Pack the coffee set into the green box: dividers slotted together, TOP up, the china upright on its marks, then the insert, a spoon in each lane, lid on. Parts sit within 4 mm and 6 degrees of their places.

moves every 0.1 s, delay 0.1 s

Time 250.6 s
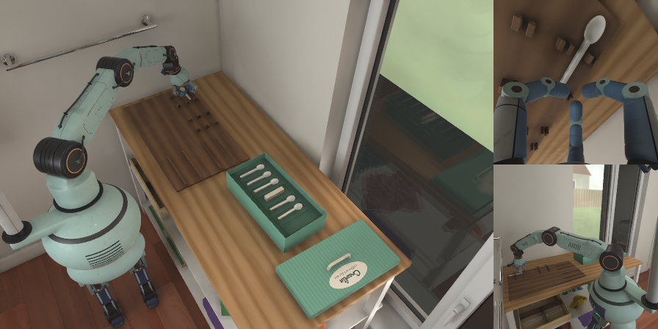C547 R435803654529593522580464547018t500482633i515509633m485509632e387715564

hold
hold
hold
R500508499
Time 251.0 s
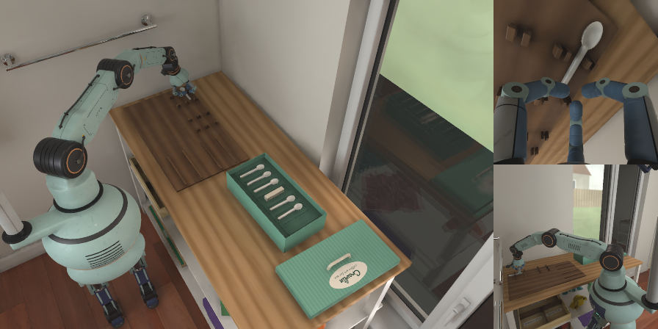C547 R435804654529593522581463546018t500482633i515509633m485509632e386717564

R501516499
R501517500
R500513500
R499507500
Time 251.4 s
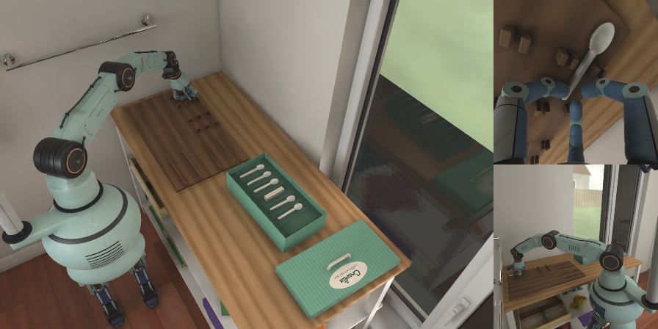C547 R435810654529593522581464546018t500482633i515509633m485509632e387720565

hold
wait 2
Rt500505500i496497500m504497500
hold
R501502501i496497500
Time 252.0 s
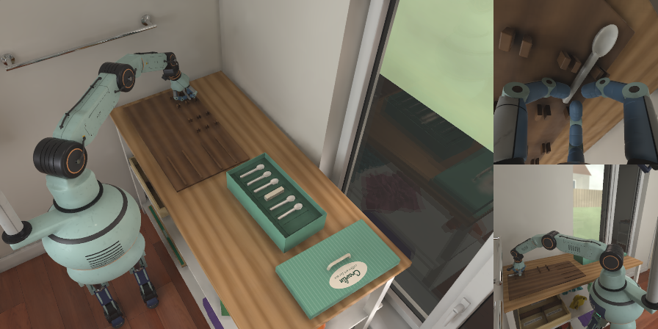C547 R435811654529593522581464546017t500484632i514508633m486509632e387721565

Rt500499500i495497500m504497500
Rm504496500
Ri496498500m505496499
R500502499i496498500m505496499
